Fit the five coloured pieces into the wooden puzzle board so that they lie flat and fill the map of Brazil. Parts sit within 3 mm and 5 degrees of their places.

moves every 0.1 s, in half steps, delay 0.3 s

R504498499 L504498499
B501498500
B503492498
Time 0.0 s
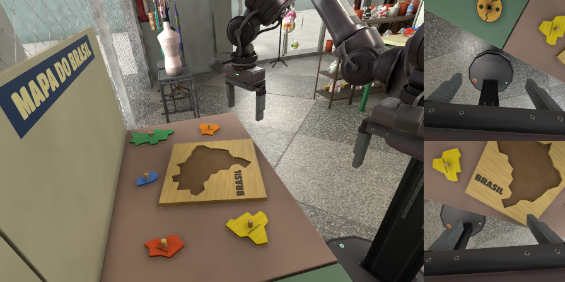C532 R514576405500600500443500582110e570497456 L567573324500600500443500582110e643481301

B505484496
B507476495
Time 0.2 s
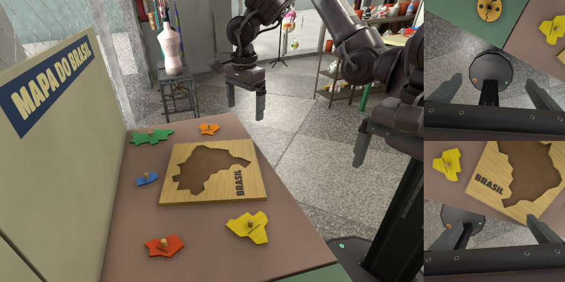C532 R514576405500600500443500582110e570497456 L567573324500600500443500582110e643481301

B510468493
B512462491
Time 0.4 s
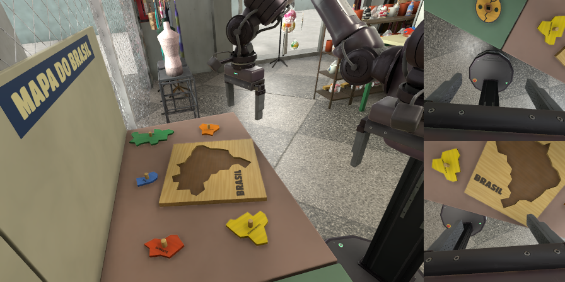C532 R513576406500600500443500582110e569497457 L566573325500600500443500582110e642481302

L499500504 B514456490
B515451490
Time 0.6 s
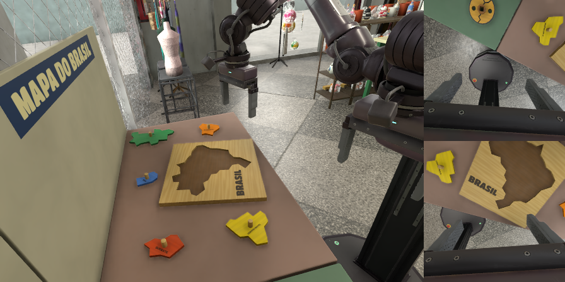C532 R508576411500600500444500583110e565497461 L560573329500600500444500583110e637481305

B516447489
B517445487
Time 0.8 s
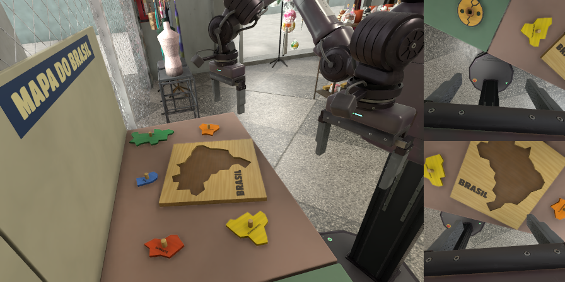C532 R501576419500600500445500584110e559497467 L552573337500600500445500584110e629481310

B518443487
B518443487
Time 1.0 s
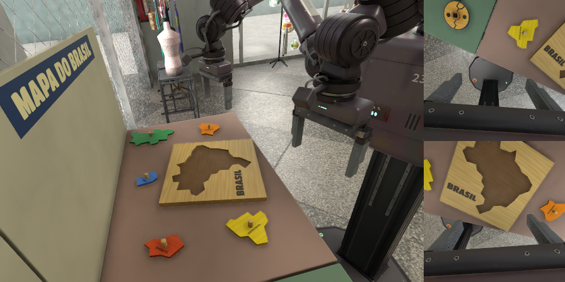C532 R492576428500600500446500584110e552497475 L542573345500600500446500584110e619481317

B518443487
B517445488
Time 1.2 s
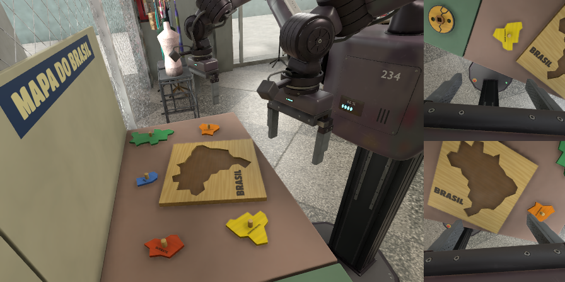C532 R483576440500600500448500586110e544497485 L531573356500600500448500585110e608481326

B516448489
B515451489
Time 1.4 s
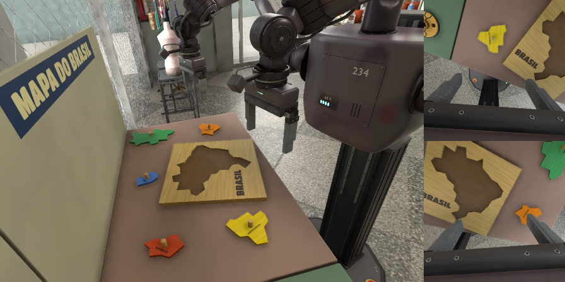C532 R473576451500600500450500587110e536497495 L520574366500600500450500586110e597481335

B514456490
B512462492
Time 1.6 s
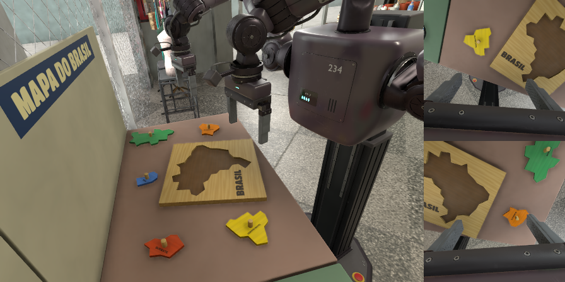C532 R465576462500600500451500587110e528497505 L509574376500600500451500587110e586481343

B510469493
B508476494
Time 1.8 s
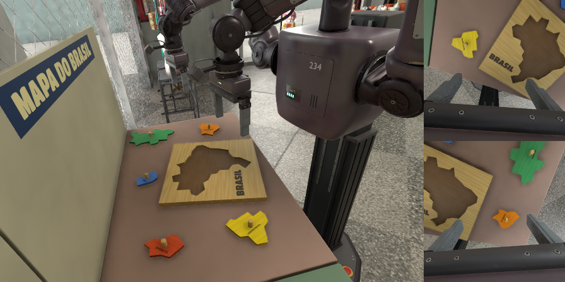C532 R458576472500600500453500588110e521497514 L501573385500600500453500588110e576481351

B505484496
B503491498
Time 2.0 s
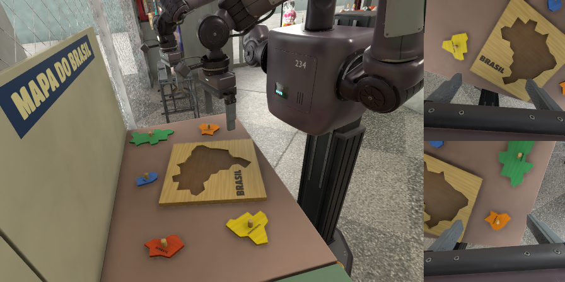C532 R452576479500600500454500589110e515497521 L494574392500600500454500589110e569481358

hold
hold
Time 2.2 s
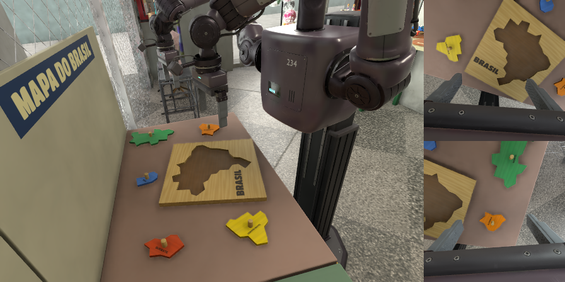C532 R449576484500600500455500589110e512497526 L490573396500600500455500589110e564481362

hold
hold
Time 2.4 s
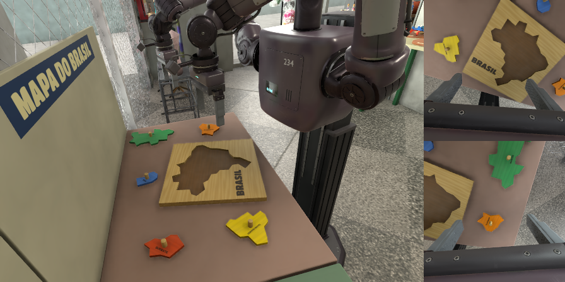C532 R448576485500600500455500589110e511497528 L489573398500600500455500589110e562481363

hold
hold
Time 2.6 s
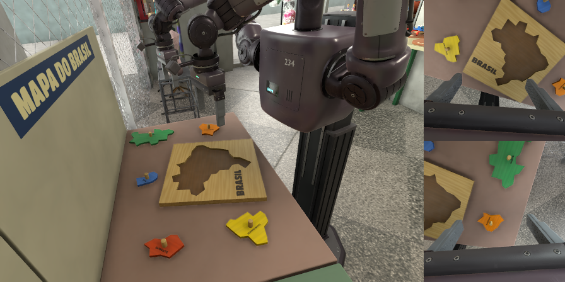C532 R448576484500600500455500589110e511497528 L490573397500600500455500589110e562481364

R504490499e497492496 L504492499e498494500
R504476497e497480496 L504478497e498480500
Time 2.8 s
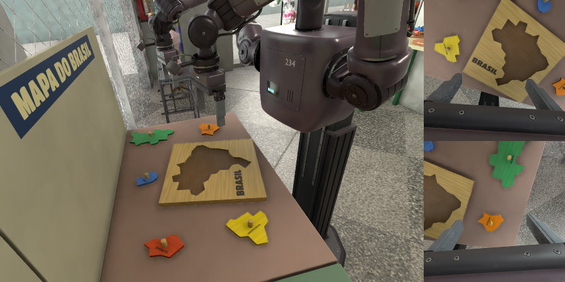C532 R448576484500600500455500589110e511497527 L489573397500600500455500589110e562481364

R504464497e496466499 L504464497e496468501
R504454499e497458496 L504454499e498460502
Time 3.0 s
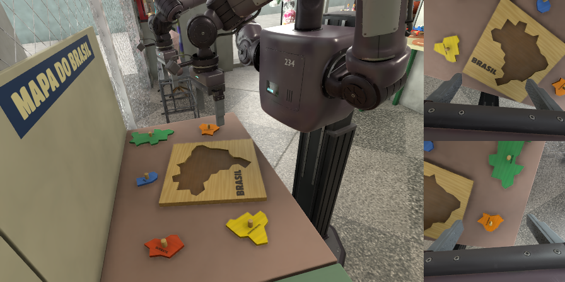C532 R448576485500600500455500589110e510497528 L489573398500600500455500589110e562481364

R504448499e499456496 L504450499e501458504
R504450499e499456496 L504452499e499458504
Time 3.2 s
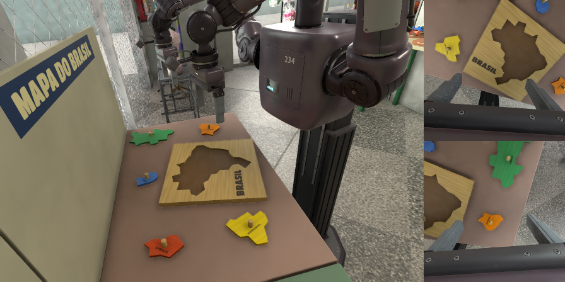C532 R448573485500600500455500589110e511495527 L489570397500600500455500589110e562479364

R502456500e497458496 L504456499e496460501
R502460500e495460497 L502460500e494462501
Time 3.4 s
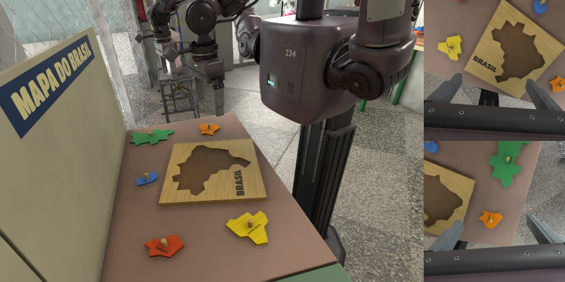C532 R448567485500600500455500589110e511490527 L489565397500600500455500589110e562475364

R504460499e496460499 L502460498e496462501
R504460499e498460498 L504460497e496460503
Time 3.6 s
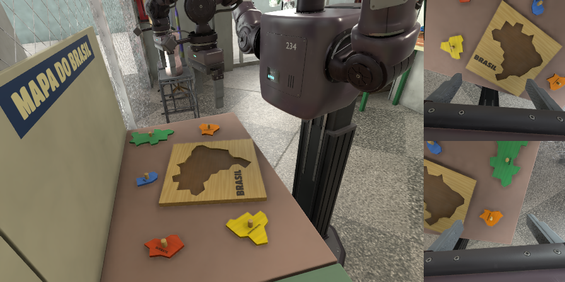C532 R448562485500600500455500589110e511485527 L489560397500600500455500589110e563470364

R504460499e496460499 L504460499e496460501
R504458499e496460499 L504460499e494460501
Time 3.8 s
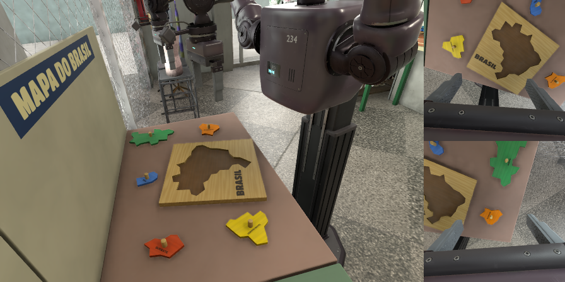C532 R448558485500600500455500589110e511481527 L489555397500600500455500589110e562466364

R504458499e495458497 L504458499e494460501
R502458500e495458497 L504460499e496460501
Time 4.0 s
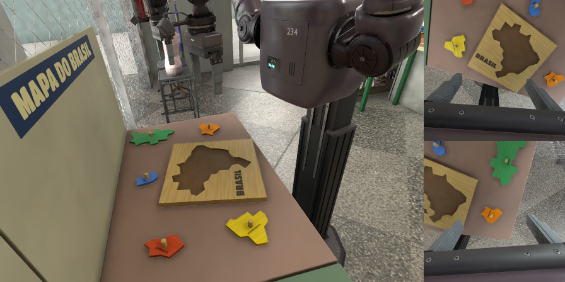C532 R448553485500600500455500589110e511476527 L489551397500600500455500589110e563461364

R502462500e496460499 L504464499e494460501
R504472499e492464502 L504472499e490464500
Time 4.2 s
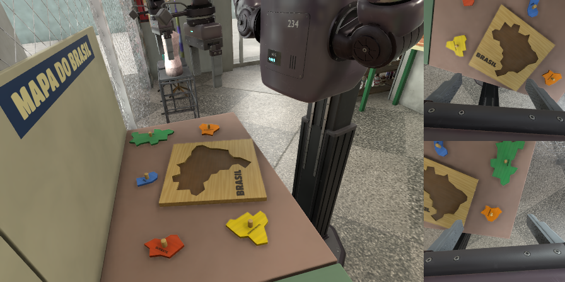C532 R448549485500600500455500589110e511472527 L489546397500600500455500589110e562457364

R504486499e492480502 L502486500e490478500
L502496500
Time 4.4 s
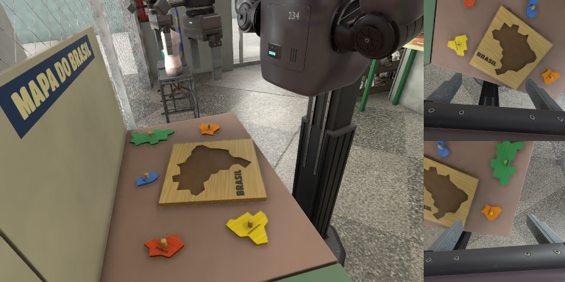C532 R448544485500600500455500589110e511467527 L489542397500600500455500589110e562452364

hold
hold
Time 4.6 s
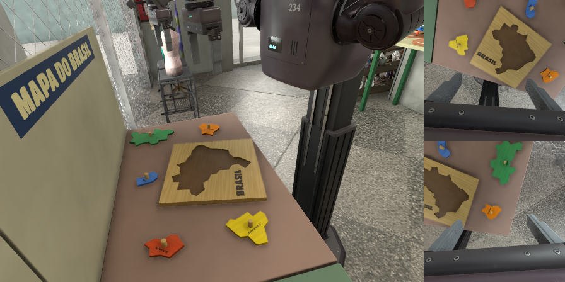C532 R448542485500600500455500589110e511463527 L489539397500600500455500589110e562448364

hold
R508498500500500500460 L500500492500492500460
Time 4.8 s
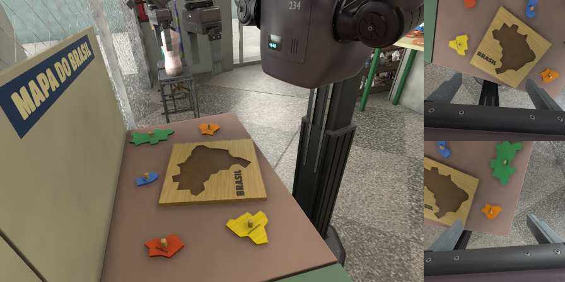C532 R448542485500600500455500589110e510463528 L489540397500600500455500589110e561447364

R513502501500500500460 L494506483500480500460
R519518502500500500460 L486524470500462500460
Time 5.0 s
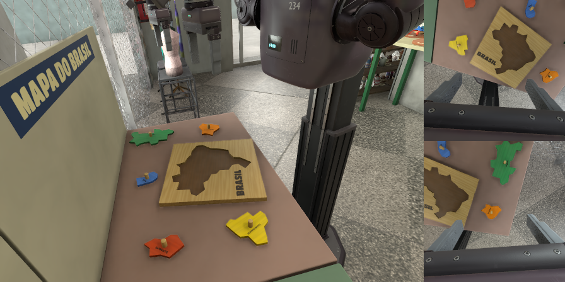C532 R448542485500600500455500589110e510463528 L489540397500600500455500589110e561447364

R526536505500500500460 L477544458500444500500
R534558507500500500460 L468568443500428500460e439542454
